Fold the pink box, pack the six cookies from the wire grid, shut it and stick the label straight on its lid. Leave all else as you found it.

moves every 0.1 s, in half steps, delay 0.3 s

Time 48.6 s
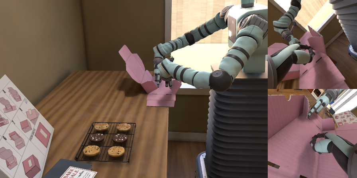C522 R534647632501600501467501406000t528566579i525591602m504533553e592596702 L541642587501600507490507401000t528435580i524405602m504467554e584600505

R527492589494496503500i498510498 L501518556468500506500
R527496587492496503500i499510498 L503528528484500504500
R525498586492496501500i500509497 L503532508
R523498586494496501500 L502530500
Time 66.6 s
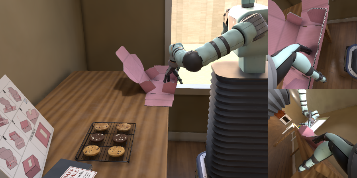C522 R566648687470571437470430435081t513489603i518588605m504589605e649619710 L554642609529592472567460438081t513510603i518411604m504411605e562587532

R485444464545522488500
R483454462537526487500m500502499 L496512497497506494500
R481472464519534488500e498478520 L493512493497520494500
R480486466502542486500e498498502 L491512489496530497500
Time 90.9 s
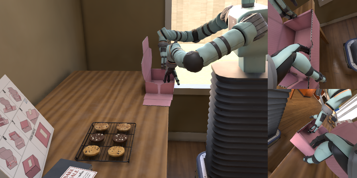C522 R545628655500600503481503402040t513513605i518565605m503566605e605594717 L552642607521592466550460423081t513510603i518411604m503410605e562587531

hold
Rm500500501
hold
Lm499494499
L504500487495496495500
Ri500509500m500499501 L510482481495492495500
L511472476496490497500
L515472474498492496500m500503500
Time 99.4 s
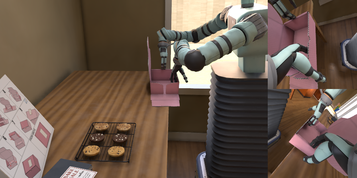C522 R545628654501600503481503402040t513513605i518565605m503565605e605595717 L561636601525591466554458427081t513510603i517420606m503409605e563584524

hold
Ri499501501
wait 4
Rm500501501
Ri499502502
hold
Ri499502501m500502500
Rm500501500
hold
Rm500499500 Li501503500
hold
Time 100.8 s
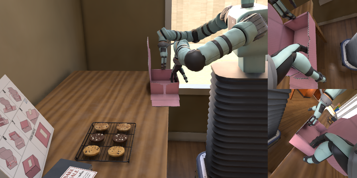C522 R545628655501600503481503402041t513513605i518566606m503566606e605594717 L561636601525591466554458427081t513510603i517420606m503409605e563584524

L500496500t500495502i501504502m500503501
L490474501t500487501i500499500m500508500
Ri500502500 L476446501t500483501i500497499m500513500
L477430493504502503500t500487500i500495499m500512500
L485426480513504506500t500489500m500512500
L491446461526510513500t500495500m500512500
L493476444537514522500t500495500i500499500m500507500
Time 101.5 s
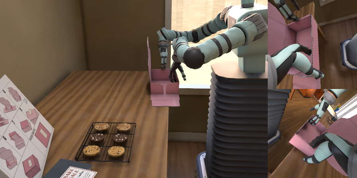C522 R545628654501600503481503402040t513513605i517566606m503565606e605594717 L560633601525591466554458427072t513503605i518421607m503415605e561579525

Ri499500501 L494494434543516525500t500496500i500498499m500505500
R500516502 L491502431543518525500t500498500i500501500m500501500
R495500493504502500500 L493510430544518527500t501487498i500509502m500504499
R489482479504504500500m500501500 L496516432543516525500t500499500i500500499m500502500e626504410
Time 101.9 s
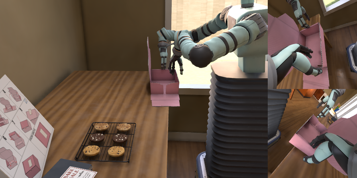C522 R545628655501600503481503402040t513513605i518567605m503565606e605595717 L556620596516596479553473419055t513490605i518415606m504430605e568577509

R487470461502504502500 L495526428539514521500i500502498
R488470449500504502500 L498540422534510516500i500502498
R489478441498506502500i501499499 L500550417532508512500e587504467
R488488433496506500500 L498554416530506512500i500507499e599564490
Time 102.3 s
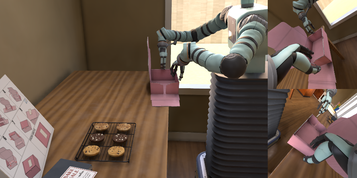C522 R543627652502600504480504402040t513513605i517566606m503565605e603594716 L553622580495599515541516410041t513482604i518423607m504434605e593580485

R487500427496506500500 L500558415530506512500t500499500i500506500e606602511
R487516427 L499562411532508512500t501484497i500509500m500506499
R488532435498504502500 L499564407536508512500t500501500i500501500m500500501e571608552
R493556461 L501566407536508512500t500502500i500501500m500499500e542600565
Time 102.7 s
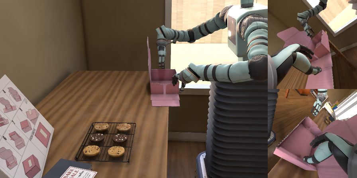C522 R540622640501600503476503403040t513513605i518565605m503566605e595593709 L552631564487591539532541414044t513487605i518426606m504434605e614582477

R498576486498502502500 L504562417532508512500t499508501i500502500e510582565
R502582500 L506538455517504508500e497546541
R504574503 L505514489
R504554503
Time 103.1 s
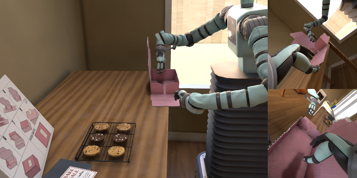C522 R537628626501600502473502404040t513513605i518565605m503566605e591598699 L551642547484579559523562425034t513481604i518432606m504436605e629604487

R504534501 Lt500501500
R502516502
hold
Ri500501501
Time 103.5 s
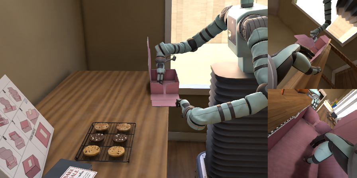C522 R537646626501600501473501404040t513513605i518565605m503566605e596606695 L552649538481571568518571432039t513486604i518434606m504434605e629610492

hold
Rt500501500
Ri499502501m500502501
L498496502
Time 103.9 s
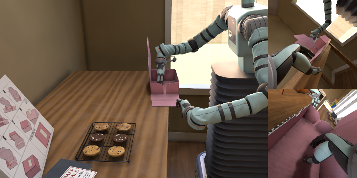C522 R537646625500600501473501404040t513512605i518565605m503565605e596606695 L552649538482571568518571432040t512487604i518434606m504434605e629610492

hold
hold
Ri500503500 L501502506
L501526522502504500500e491526527
Rm501502501 L499548540502508500500e482546553
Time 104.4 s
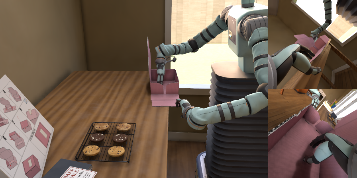C522 R537646625500600500473500404040t512513605i518564605m503565605e596606695 L552649538482571568518571431040t512487604i518434606m504434605e629610492

Rt501501500 L498546549500508500500e483544555
Rm501503501 L499530544498508500500e485528538
Ri499504501 L502496530e497508510
L500458520m500498501
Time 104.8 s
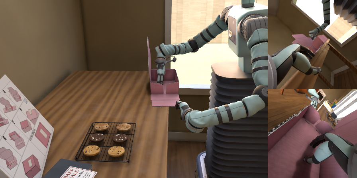C522 R537646625500600500473500404040t512513605i518565605m503565605e596606695 L552655543484570570516571432040t512487604i518434606m504434605e627616498

Rt500502500m500503501 L500434516
L498422516
Ri499505500 L497420521m500499500
L495420527502502500500
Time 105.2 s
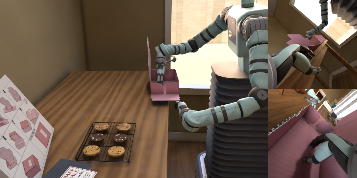C522 R537646626500600500473500404040t513512605i518564605m504565605e596606695 L552657549486570570514571431040t512487604i518434606m503435605e626618502

L493426543
L491434560502504500500m500498500
Rt501501500 L487446570
L481456575500504500500
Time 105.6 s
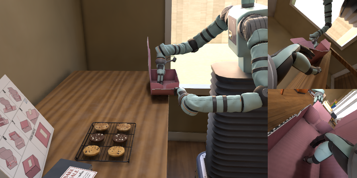C522 R537646626500600500473500404040t512513604i517565605m504566605e596606695 L551638554486571569514571430040t512487604i518434606m503435605e628615497

L475468578500504500500
Ri500505501 L471478576
L472490570500502500500
L476500563500502502500
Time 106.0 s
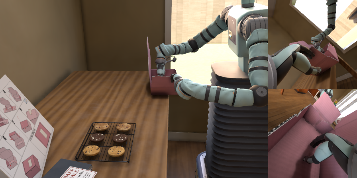C522 R537646626500600500473500404040t512513604i517565605m504566605e596606695 L548626569489571570512571430040t512487604i518434606m503434605e621615498

L479506555500502502500m500501500
Rm499502501 L484512546
L493516539492500499500i500498500
Ri500506500 L498518534479498497500i500497500
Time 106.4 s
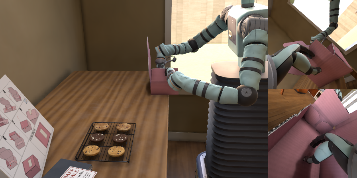C522 R537646626500600500473500404040t513513604i518565605m504566605e596606695 L543624583490571570511571430040t512487604i518435605m503433605e611617505

L499518528463500495500i500496500
L498516518451500492500
L499514512447500493500
L499514512449500492500i500501500
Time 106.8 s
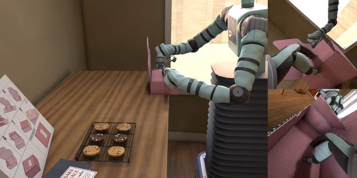C522 R537646626500600500473500404039t513513604i517565605m503566605e596606695 L540628593491575565511566425040t512487604i518436605m503434605e605618509

L497514510453500492500
L497514508455500494500
Rt501500500 L499514506461500495500t501499500
Ri501505501 L499514504471500496500m500501500
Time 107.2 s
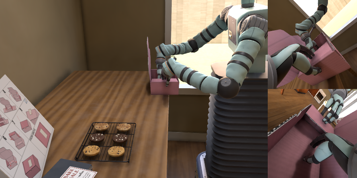C522 R537646626500600500473500404040t513513604i517566605m503566605e596606695 L540632595496594533513533406042t512488604i518433605m503434605e591607506

L498508500484500498500
hold
Lt500499500
Rm500501501
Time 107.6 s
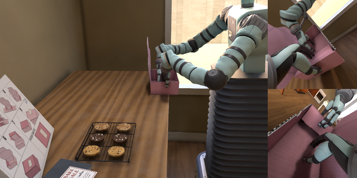C522 R537646626500600500473500404040t513514604i517566605m503566605e596606695 L540636596499600505514505401041t513488604i518434605m503434605e580600510

Rt500499500 L500502500t500497500i500503500m500500501
L500516498498508498500t500495500i500505500
L500530496498518498500t499500500
Ri500505500 L499532494498524500500t500499500i500501500m500501500
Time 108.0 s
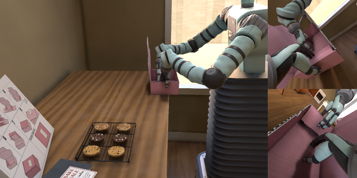C522 R537646626500600500473500404040t513514604i518566606m503566605e597606695 L540636596499600502514502401041t513487604i518434605m504433605e579599510

Rt500499500 L503528492500522500500t500494499i500503500m500503499
L503518492500516500500t500493499i500504500m500503499
Rm499501501 L503506492500512500500t500493499i500505499m500503499
L501500492t500495499i500505499m500503499
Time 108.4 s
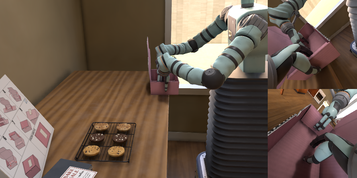C522 R537646626500600500473500404040t513513604i518566605m504566605e597606695 L540642595500600500500500400037t513485605i518437605m504433606e579600512

L501498492t500496499i500505499m500503499
L501496490t500496499i500506499m500503500
Rm500500501 L499496490t500496499i500508499m500503500
Rt500498500 L499496492t501495500i500509499m500503500
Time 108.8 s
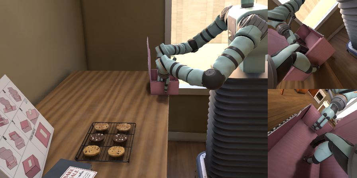C522 R537646626499600500473500404040t513513604i518566605m503566605e597606695 L540643593500600501493501400027t513478603i517439605m504437605e579601512

L499496492t501495499i500510498m500504499
Ri500503500 Lt501495499i500511498m500505499
Rt499498501i500502500 Lt500495499i500512498
Rt500501500i500501500 Lt500494498i500513497m500506498
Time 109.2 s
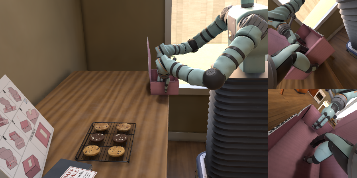C522 R537646626499600500473500404041t513513604i518568605m503567605e597606695 L540643592500600501493501400023t513473603i518438606m504437605e580600511

Rt500508500i500495500m500497500 Lt500493498
Rt501514498i500491499m500495499 Lt501492497i499514496
Rt501518497i499488499m500494499 Lt501491497i499515496m500506498
Rt501515497m500494499 Lt501490497m500507499
Rt500503499i500493499m500499500 Lt501489496i500515496
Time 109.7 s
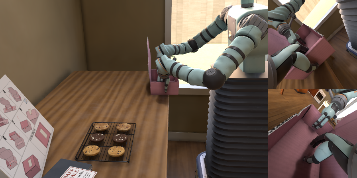C522 R537646626499600500473500404041t513514605i518568605m504567605e596606695 L540643592500600501493501400021t513472603i518439606m504438605e580600511

Rt499486502i500501501m500504501 Lt501488496i500516496
Lt501487496m500507498
Ri500502501 Lt501486495i499517495
Rt499492501m500503501 Lt502485494i499518495m500508497
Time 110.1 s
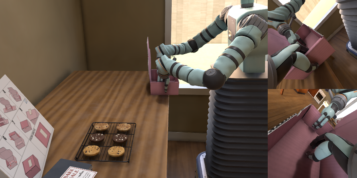C522 R537646625500600500473500404022t514528602i518564605m504561604e596606695 L540643592500600501493501400021t513472603i518439605m503439605e580600511

Rt499493501 Lt502484494
Lt502483493i500518494
Rt499493500 Lt502480492i500520494m500510498
Lt502480491i499520494
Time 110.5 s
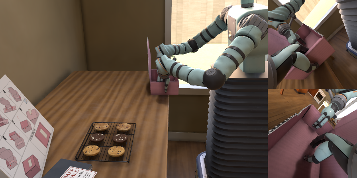C522 R537646626500600500473500404036t513516604i518565605m504565605e597606695 L540643592500600501493501400019t513472603i517440605m503440605e580600511

Rt499493500m500503500 Lt502479491i499519494
Rt500496500 Lt503478490i499518494m501507498
Ri500502501m500504501 Lt503477489m501505499
Rt500499501i500503501 Lt503476488i499516494m500506499
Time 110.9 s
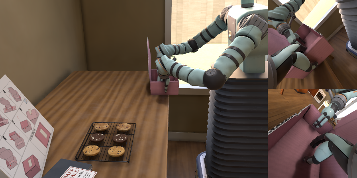C522 R537646625500600500473500404040t512512604i518565605m504565605e596606695 L540643591500600501494501400010t513469602i518447604m503446604e580600511

Lt503474486i499517492m500507497
Rt501501501 Lt504472485i499519492m500508497
R502510504t501502500i500503500m500501501 L500496504t504471483i501519491
R500494500e497502494 L500494504t505470483i501520491m500508497
R496480499t501502499i500503500 L496494502t504469482m500509496
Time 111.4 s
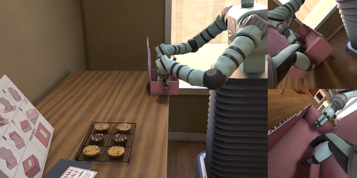C522 R537646625500600500473500404044t512509605i518565606m504567605e597606695 L540643591500600501493501400004t513467602i516451604m504450604e580600510

R480478500500504500500t500502499i500501500m499500500 L476494503500504500500t504469481i499522489
R462486505500506500500i500499500m500498499 L454494506498506500500
R455494508500508500500i500498500 L445496509498506500500
R455496508500508500500 L447498509500506500500m501511495
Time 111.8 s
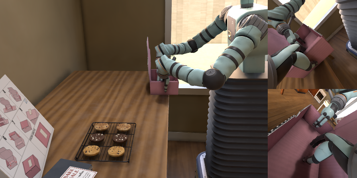C522 R537646625500600501473501404043t513511605i518567606m504567606e596606695 L539643591500600501493501400003t513466602i516451605m503450604e580600511

R472498505 L468498506
L492496501500502502500
hold
hold
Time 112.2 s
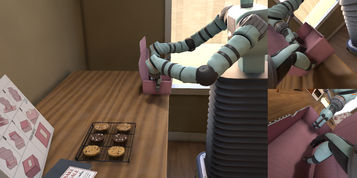C522 R527644627501600501468501405041t513513604i518566606m503566605e591603691 L528643593501600501488501401003t512466602i518451605m503449604e573597518

hold
hold
R502498502
L502498500
